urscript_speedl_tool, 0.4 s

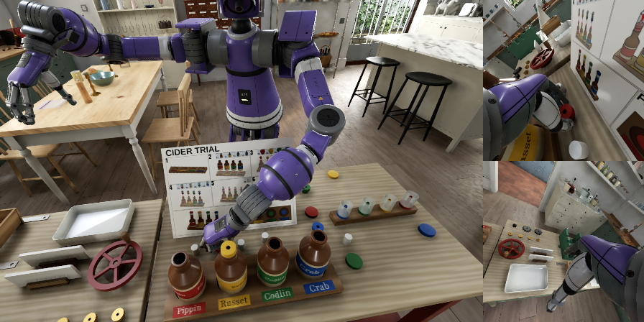R -518 233 537, 0 100 0, -36 0 -93, 96, tips 15 -12 123, 21 106 124, 4 106 125, -13 107 122. L -89 611 358, 0 100 0, 99 0 15, 32, tips 15 -22 124, 24 -68 125, 6 -70 125, -10 -40 66. Base. Camera 643, -2 62 78, 100 4 0

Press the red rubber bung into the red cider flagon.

speedl(in_tool([0.000, 0.000, 0.000, 0.00, 0.00, 0.00]), a=5) # right
rq_move(0) # right
set_thumb([0.000, 0.000, 0.000]) # right
set_index([0.000, 0.000, 0.000]) # right
set_middle([0.000, 0.000, 0.000]) # right
set_ring([0.000, 0.000, 0.000]) # right
speedl(in_tool([0.000, 0.000, -0.033, 0.00, 0.00, 0.00]), a=5) # left
rq_move(218) # left
set_thumb([0.002, -0.020, -0.005]) # left
set_index([-0.003, 0.014, -0.002]) # left
set_middle([0.000, 0.013, -0.002]) # left
set_ring([0.000, 0.000, -0.011]) # left
set_base([0.000, 0.000, 0.000])
